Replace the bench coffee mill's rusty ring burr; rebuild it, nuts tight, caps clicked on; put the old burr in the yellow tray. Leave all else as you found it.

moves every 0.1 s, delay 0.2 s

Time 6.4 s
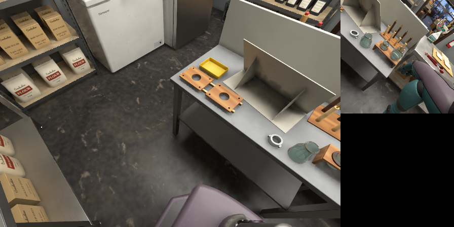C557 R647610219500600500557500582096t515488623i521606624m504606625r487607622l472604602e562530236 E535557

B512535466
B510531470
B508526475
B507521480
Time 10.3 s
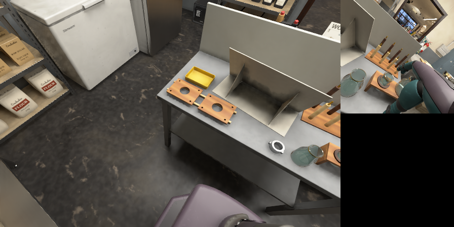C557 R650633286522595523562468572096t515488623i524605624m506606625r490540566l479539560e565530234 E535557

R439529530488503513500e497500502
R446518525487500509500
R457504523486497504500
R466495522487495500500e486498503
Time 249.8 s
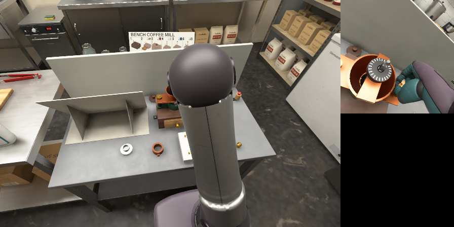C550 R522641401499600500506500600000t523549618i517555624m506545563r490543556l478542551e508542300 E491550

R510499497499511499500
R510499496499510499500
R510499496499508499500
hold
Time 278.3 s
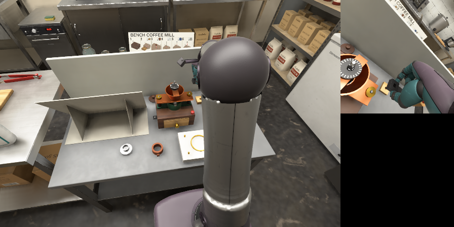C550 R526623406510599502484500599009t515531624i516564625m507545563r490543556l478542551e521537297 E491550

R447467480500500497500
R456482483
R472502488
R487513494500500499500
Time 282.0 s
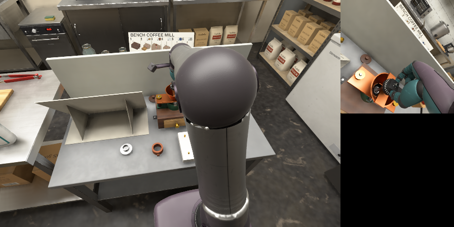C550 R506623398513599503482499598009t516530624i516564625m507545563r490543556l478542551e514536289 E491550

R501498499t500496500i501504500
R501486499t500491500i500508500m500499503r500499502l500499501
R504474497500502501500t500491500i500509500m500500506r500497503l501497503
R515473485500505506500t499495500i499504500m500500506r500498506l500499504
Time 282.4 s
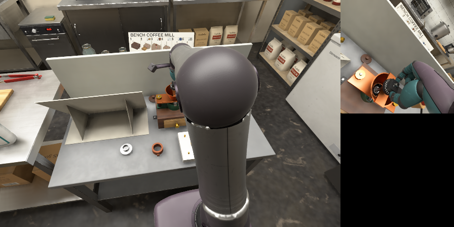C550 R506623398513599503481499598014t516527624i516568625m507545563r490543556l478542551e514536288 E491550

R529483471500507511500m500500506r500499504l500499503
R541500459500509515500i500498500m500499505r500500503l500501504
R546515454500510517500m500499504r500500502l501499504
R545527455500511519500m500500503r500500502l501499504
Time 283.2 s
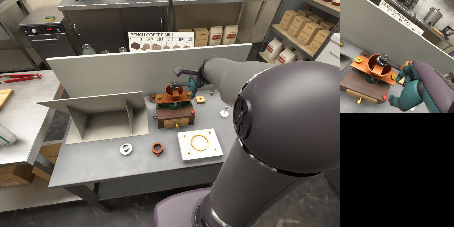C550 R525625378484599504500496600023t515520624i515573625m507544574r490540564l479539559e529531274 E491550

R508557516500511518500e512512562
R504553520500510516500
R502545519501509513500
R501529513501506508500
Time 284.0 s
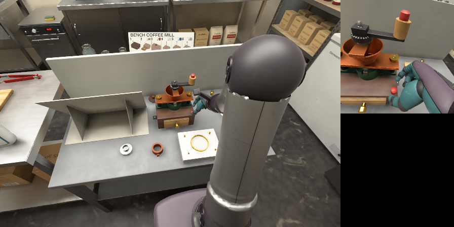C550 R529653384456589509520500598023t515520624i515573625m507544574r490540566l479539559e533538301 E491550

hold
hold
hold
R499499499
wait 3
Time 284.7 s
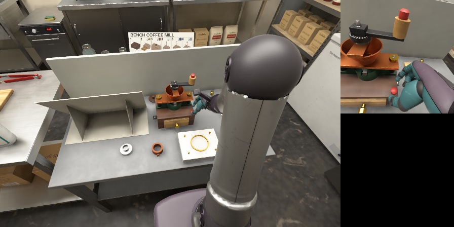C550 R528653384456589510520500598023t515520624i515573625m507544574r490540566l479539559e533538301 E491550

R500500498i500499500
R500504498t500504500i500495500
R501509498
R501513498500499501500i500495500
R501513498t500503500i500495500
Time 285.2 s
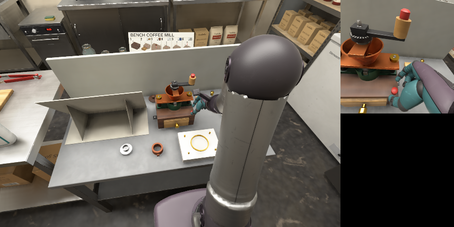C550 R528654384456589510520500598020t515522624i515570625m507544574r490540566l479539559e533538302 E491550

R501509499t500503500i500495500
R501504499500500500500t500503500i500495500
Rt500503500i500495500
Rt500503500i500495500
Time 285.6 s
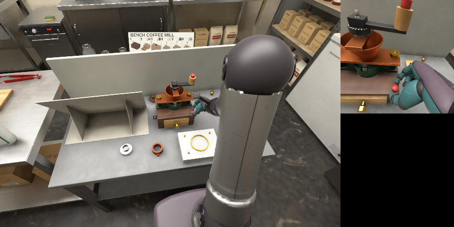C550 R528658384455589509519500598013t515526624i515564626m507544574r490540566l479539559e533540305 E491550

Rt500504500i501495500
Rt500504500i501494500
Rt499500500i500498499
Rt501514496i502485494m500500499r500500499l500500499
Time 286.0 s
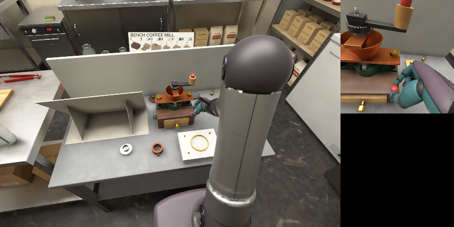C550 R528658384455589509520500598008t515529624i516560626m507544574r490540566l479539559e533540305 E491550

Rt503529489i505472486m500500497r500500497l500500497
Rt505539481i508465479l501500497
Rm500500497r500500497
Rt505532487i506471485m500500497r500500497l501501497
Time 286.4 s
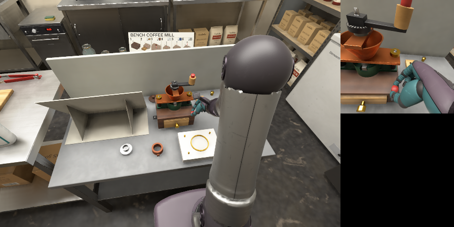C550 R528658384455589509520500598005t515530624i516556625m507544572r490540564l479539558e533540305 E491550

Rt504523492i504477490m500500497
Rt503517495i503483494m500500497r500500497
Ri503483493m500500497r500500497l500500498
Rm500500497l500500498
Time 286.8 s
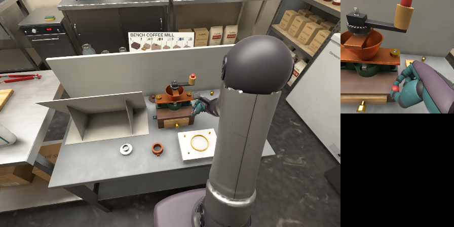C550 R528658384455589509520500598005t514531624i517557625m507544569r490540561l479540554e533540305 E491550

R500493499
R500481499t504518494m500500497r500501498l500501498
R497465498500498500500
R493451496500494500500
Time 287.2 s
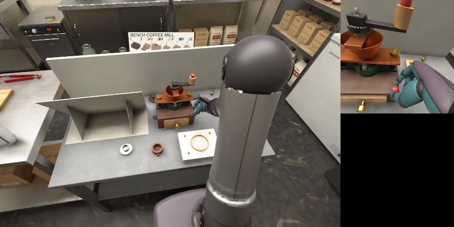C550 R528657384455589509520500598005t514530624i517557625m507544566r491540558l479540552e533539303 E491550

R488442494500490500500m500501498r499501499l500501499
R482438492500485500500
R477439495499482500500t503522492i503479491r499502499
R473440501499480500500t504526490i504476489
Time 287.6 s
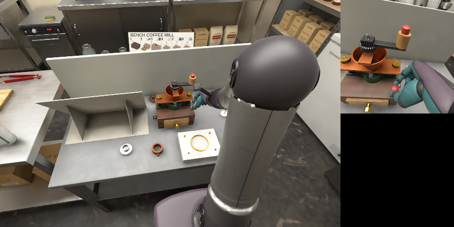C550 R525640383454589506512499599006t515530624i517557625m507545563r490541557l479541551e533534289 E491550

R471445513499480500500t504530488i504472486
R469449525500480500500t506532486i504468483r500501500
R468459535500480500500t506536483i506466480
R467470541500480500500t506535484i506467481
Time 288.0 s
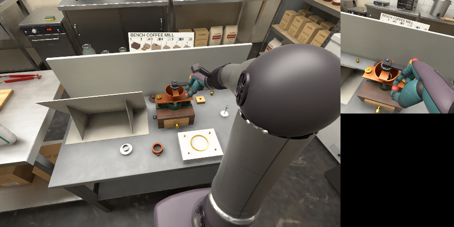C550 R516620384454589495489500599005t515531624i517557625m507545562r490542556l478542551e532533285 E491550

R473487537500484500500t505529488i505472486r500501499
R482506524500490501500t506532486i506469483
R492514511500495501500t505529488i505472486
R498512502t505527489i505473487
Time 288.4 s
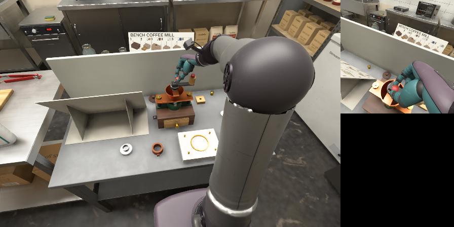C550 R506612397457589485468500595005t515531624i517557625m507545562r490543556l478542550e530537298 E491550

Rt503520493i503481492l500501500
Rt503517494i503483493
Rt502517494
hold
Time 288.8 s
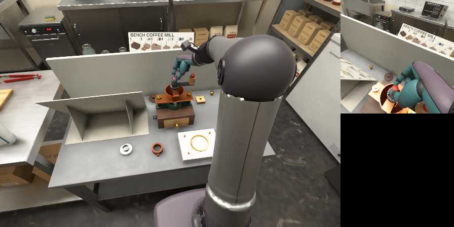C550 R504615398457589484466500594005t517531624i516557625m507545562r490544555l478542550e530538300 E491550

R501499499
hold
hold
R502499499t500517495l500499501
hold
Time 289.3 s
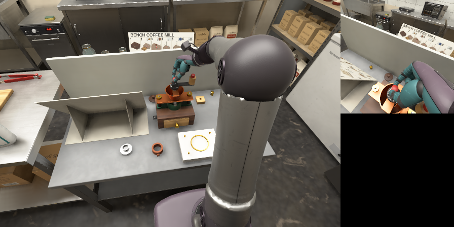C550 R504616398457589484466500594005t518531624i516557625m507545562r490544555l478543550e531538300 E491550

hold
hold
hold
R500500500
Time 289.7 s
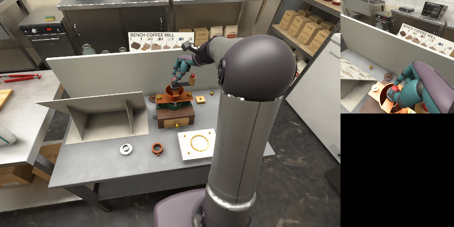C550 R505615398457589484466500594006t517530624i516557625m507545562r490544555l478542551e531538300 E491550

R500503500
R500505500501500499500
R500506500
R500506500
R501506499
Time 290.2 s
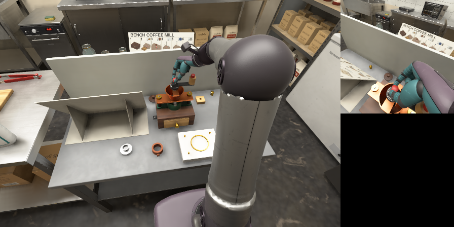C550 R504617399457589485466500594006t517530624i516557625m507545562r490544555l478542551e531538300 E491550

R501506499
R501506499
R501506499
R501508499t500520493i503481492
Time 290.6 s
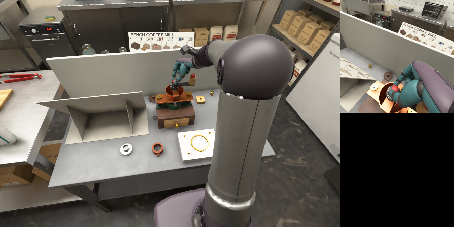C550 R504619399458589485466500594006t517530624i516557625m507545562r490544555l478542551e531538301 E491550

R501509499t500524491i504477490
Rt500527489i505474487
Rt501531487i506471485
Rt502534484i506469482
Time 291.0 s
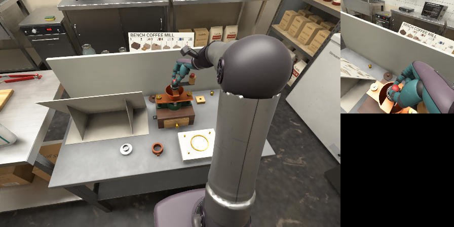C550 R505620399457589485466499594004t517531624i517556625m507545562r490544555l478542551e531539302 E491550

Rt502537481i506466479
Rt502537482
Ri507466480
hold
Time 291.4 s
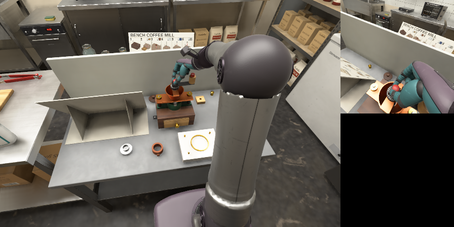C550 R505620399457589486466499594003t517532623i517555625m507545562r490544555l478542551e531538302 E491550

hold
hold
R501507499
R501508499
R501509499
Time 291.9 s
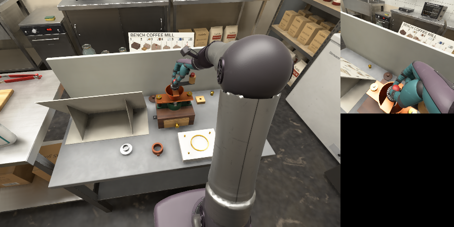C550 R504620399457589486466499594003t517532624i517555624m507545562r490544555l478542551e531539302 E491550

hold
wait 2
R501500500500500500500
hold
hold
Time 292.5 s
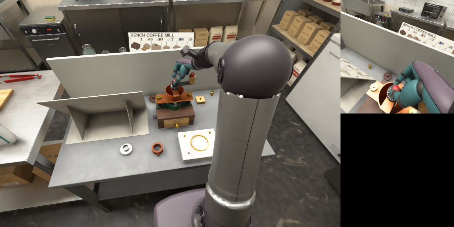C550 R504620399457589486466498594003t517532624i517555624m507545562r490544555l478542551e531539302 E491550

hold
hold
R501499499t503536482i507466479
hold
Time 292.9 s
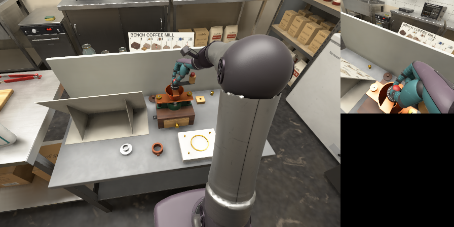C550 R504620399457589486466498594003t516532624i516555625m507545562r490544555l478542551e531538302 E491550

hold
hold
R501499499
hold
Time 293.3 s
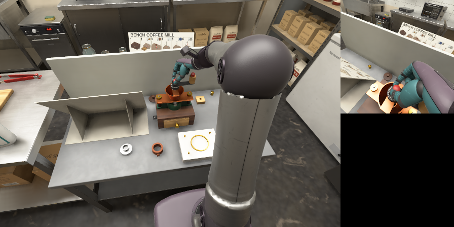C550 R504620399457589486466499594002t516533623i517555625m507545562r490544555l478542551e531538302 E491550

hold
hold
R501504499t504530487i506470483
R502509498499499499500t502513496i502487495
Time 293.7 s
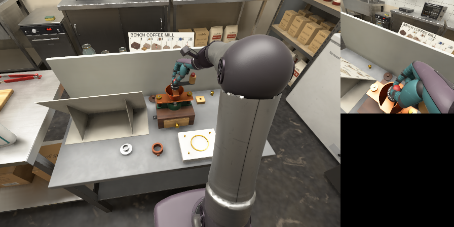C550 R504620399457589486466499594002t516533623i517555625m507545562r490544555l478542551e531538301 E491550

R502509498t500499500i500501500
R502507498t500497500i500503500
R502497499t499496499i499505500
R502484498499501499500t499492500i498514501m500499504r500498504l501498502
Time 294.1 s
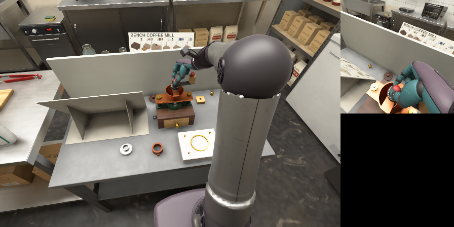C550 R504620399457589486465499594005t516530624i517555624m507545562r490544555l478542551e531539302 E491550

R501468498500502497500t499492500i497516501r500499503l501498503
R499459497501504494500t499496501m500499508r500498507l501498505
R499470497503505488500t500500501i500503501r500499503
R498487497504507484500t500502501m499500506
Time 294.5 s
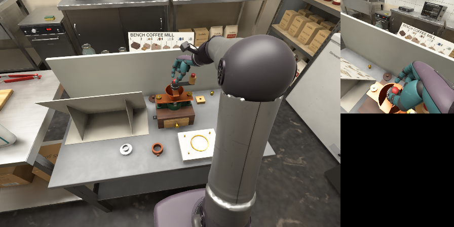C550 R505612399460591486467500594020t515522624i515570625m507544567r490542559l478539554e530537298 E491550

R498501497504508481500i500498500m499499503r500500502l500500502
R498506497505508481500m500500502
R498507498505508480500m500500502
R498507498505508481500r500500502l501500502
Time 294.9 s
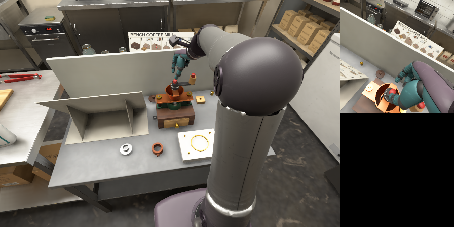C550 R505610398478597493476502597017t515524625i515569625m506543572r490541563l478539557e526535291 E491550

R498506498504507484500r500500502
R498504498504505488500
Rr500499501l500500501
Rr500499501
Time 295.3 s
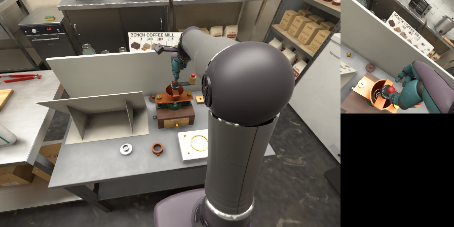C550 R504613398495600498483501599017t515524625i515570625m506543574r490541565l479539559e523534288 E491550

hold
R501499499500500499500
hold
hold
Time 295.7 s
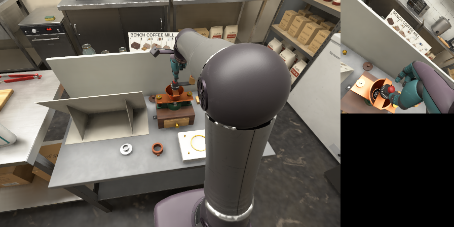C550 R504613398499600500485500599017t515524625i515570625m506543574r490540566l479539560e521534287 E491550

hold
Rt500506500i500496500
hold
Ri500495500
Rt500505500i500495500
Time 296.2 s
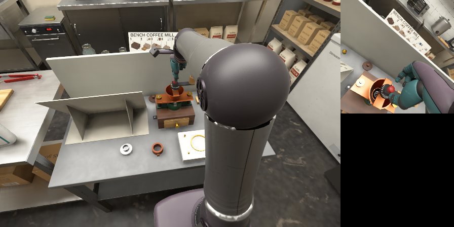C550 R504613398500600500485500599014t515526625i515568625m506543574r490540566l479539560e521534287 E491550

Rt500504500i500495500
Rt500505500i501495500
Rt500505500i501495500
Rt500505500i501495500
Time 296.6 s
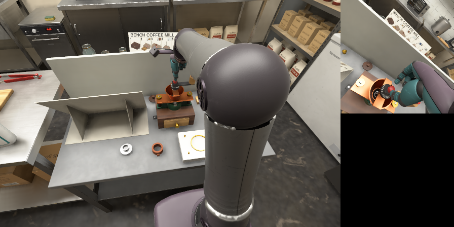C550 R504613398500600500485500599006t515532625i515563625m506543574r490540566l479539560e521534287 E491550

Rt500505500i500495500
Rt500505500i500495500
Rt499505500i500495500
Rt500504500i501495500
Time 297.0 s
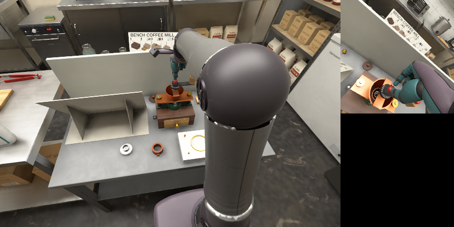C550 R504613398500600500485500599000t515537625i516557626m506543574r490540566l479539560e521534287 E491550

Rt500505498i501495498
Rt501515495i502486495m500500498r500500498l500501498
Rt502517493i503484493m500500497r500500497l501500497
Rt501507498i501494498m500500497l501501497
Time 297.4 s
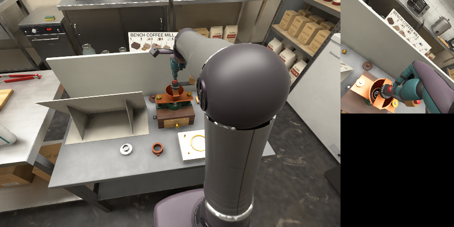C550 R504613398500600500485500599000t515541625i517553626m506543574r490540566l479539560e521534287 E491550

Rt501504499i501496499m500500497r500500497l501501497
Rm500500497r500500497l500500498
R501500499t500504498m500500497l500500498
R501502499r500501498l500500499
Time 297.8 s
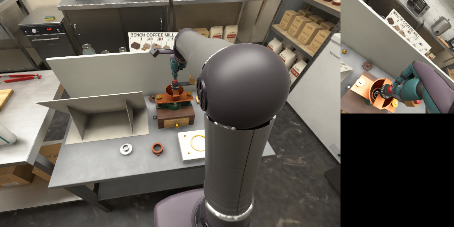C550 R504613398500600500485500599000t515542625i517553626m506544570r490540561l479540556e521534287 E491550

R501504499i500496498r500501499
R501505499r500501500
R501505499
R501505499t501504499
